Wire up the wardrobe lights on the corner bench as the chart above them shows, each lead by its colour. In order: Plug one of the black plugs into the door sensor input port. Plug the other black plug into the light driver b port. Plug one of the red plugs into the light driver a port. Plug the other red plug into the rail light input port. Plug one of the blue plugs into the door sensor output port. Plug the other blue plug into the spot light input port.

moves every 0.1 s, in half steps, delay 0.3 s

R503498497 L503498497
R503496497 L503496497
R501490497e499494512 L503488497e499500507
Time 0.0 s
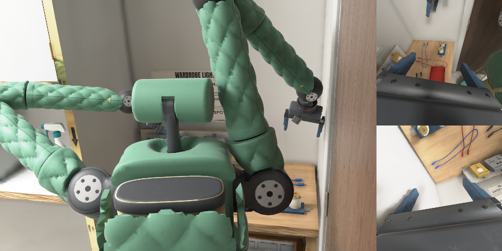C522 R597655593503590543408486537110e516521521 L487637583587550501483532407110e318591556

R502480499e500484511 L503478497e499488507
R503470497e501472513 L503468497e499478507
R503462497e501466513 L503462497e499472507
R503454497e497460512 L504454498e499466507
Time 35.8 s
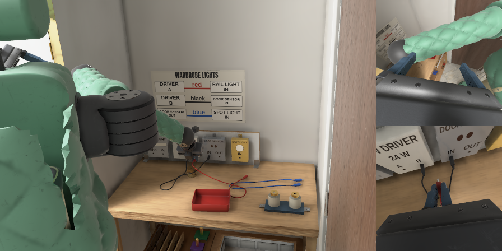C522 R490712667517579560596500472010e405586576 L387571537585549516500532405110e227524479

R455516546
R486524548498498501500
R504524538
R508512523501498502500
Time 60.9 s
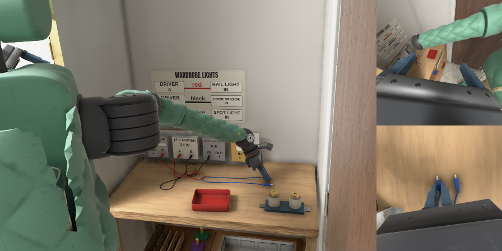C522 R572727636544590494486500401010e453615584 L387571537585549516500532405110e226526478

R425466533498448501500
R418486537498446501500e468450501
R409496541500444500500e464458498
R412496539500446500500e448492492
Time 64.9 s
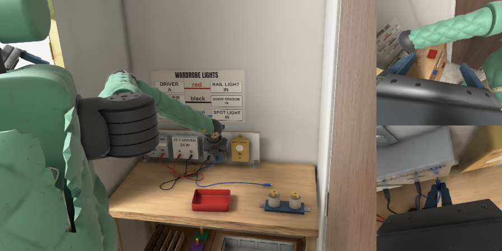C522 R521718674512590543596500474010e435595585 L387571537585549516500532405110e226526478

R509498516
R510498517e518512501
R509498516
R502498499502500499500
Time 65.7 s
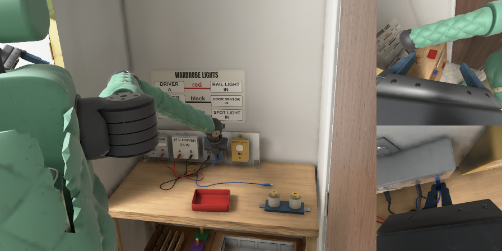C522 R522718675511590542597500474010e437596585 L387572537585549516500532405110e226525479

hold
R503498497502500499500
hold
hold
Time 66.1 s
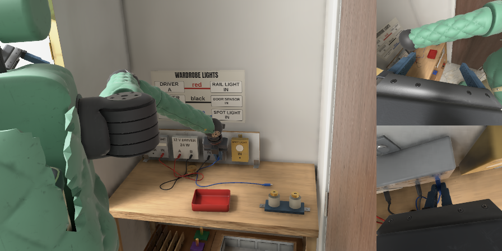C522 R522718675512590542596500474010e436595585 L387572537585549516500532405110e226525478

hold
hold
R502496495
hold
R499496494
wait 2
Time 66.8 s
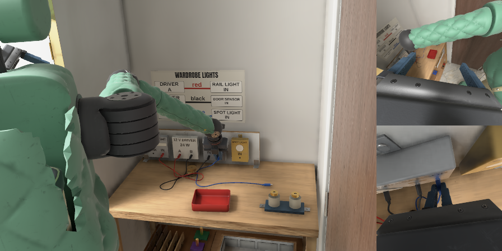C522 R522718675512590543597500474010e436595585 L387571537585549516500532405110e226525478

R502496495
hold
L503498497
hold
R502496495500500500510
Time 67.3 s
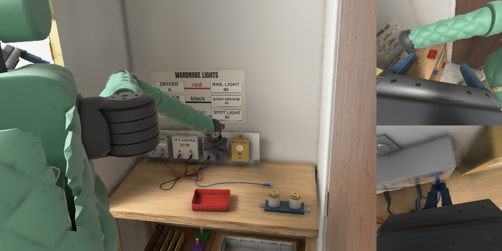C522 R522718675512590543596500474010e435595585 L387571537585549516500532405110e226525478

hold
hold
R501496497
R500496496500500500511
R499488487
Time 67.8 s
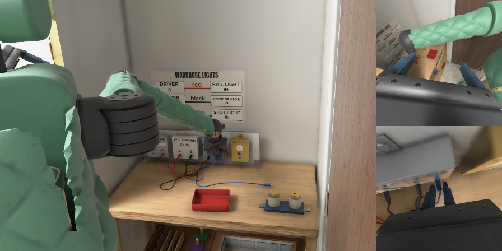C522 R522718675512590543596499474020e435595585 L387572537585549516500532405110e226526478

R498474475
R496456458501502502500
R506448440501510502500e474460496
R527454429500526500500e484464498
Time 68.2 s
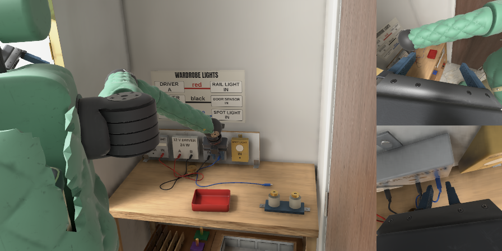C522 R521717674512590543596499474031e434595585 L387572537585549516500532405110e226526478

R552472426500542500500e501482502
R570492431500552500500e518498505
R581504436498556501500e532504508
R583506437498558501500e535504511
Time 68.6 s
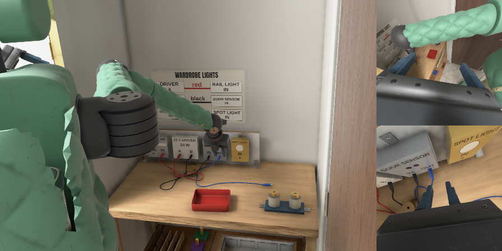C522 R524708662517589542593500462031e429585584 L387572537585549516500532405110e226526478

R584506432500558500500
R579506432500558500500
R576502431500558500500
R577502433500558500500
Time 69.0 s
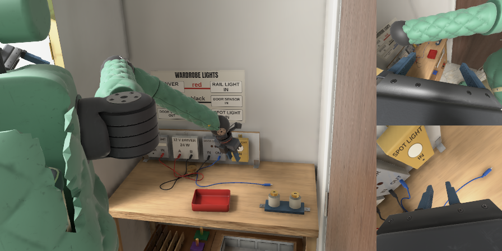C522 R540708649531590531571500429031e433583585 L387572537585549516500532405110e226525478

R575504433500558500500e525554502
R569510439500558500500
R562518444500558500500
R540540458500556500500
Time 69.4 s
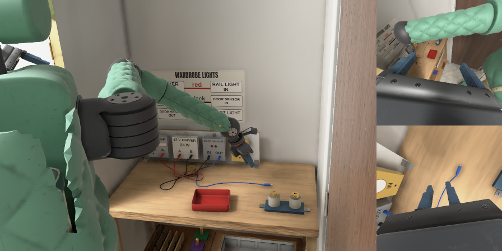C522 R556710636541590516537500407031e438586586 L387572537585549516500532405110e226526478

R521542478500548500500
R506536489500532500500
R504520494502518499500e508542494
hold
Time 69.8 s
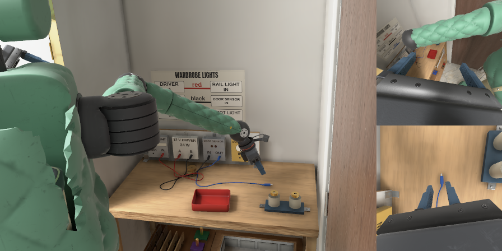C522 R566715627544590499498500400031e442599585 L387572537585549516500532405110e226525478

hold
hold
hold
hold
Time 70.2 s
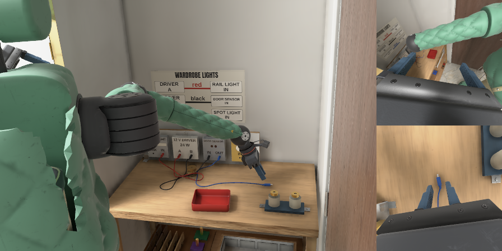C522 R567719626544590494486500401031e442607584 L387572537585549516500532405110e226526478

hold
R501500502
hold
R500498500
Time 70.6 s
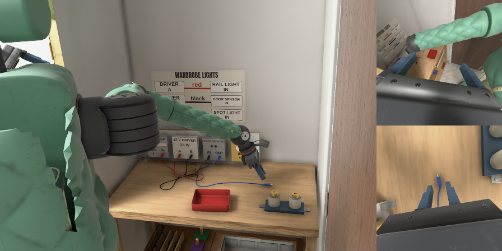C522 R567719626544590494486500401031e442607584 L387572537585549516500532405110e226526478

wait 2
R504502498
R507506497
R514514496
R517524494501500502500
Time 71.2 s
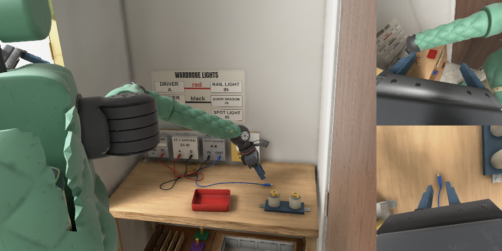C522 R566719626544590494486500401031e442607584 L387572537585549516500532405110e226526478

R515534495
R511538495
R505532498
R503520497e514528496
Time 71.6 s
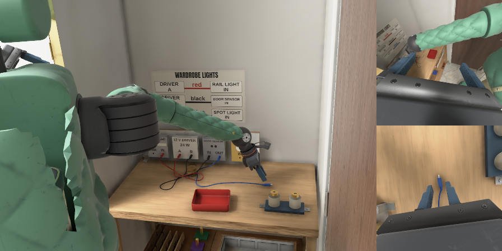C522 R568721626544590494486500401031e445610584 L387572537585549516500532405110e226526478

R502506499500500500500
hold
hold
R501498497500500500468
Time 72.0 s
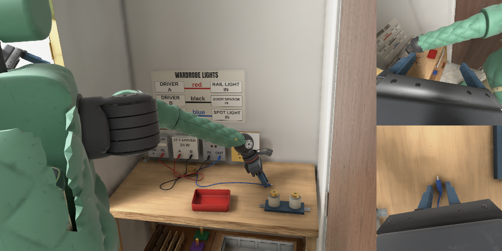C522 R570729626543590494486500401031e447615583 L387572537585549516500532405110e226526478

hold
hold
hold
hold
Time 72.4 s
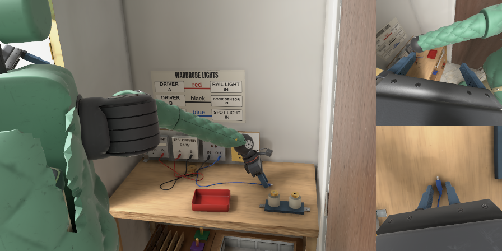C522 R570730626544590494486500401031e448615583 L387572537585549516500532405110e226526478

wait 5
R501496497
R500496496
hold
hold
hold
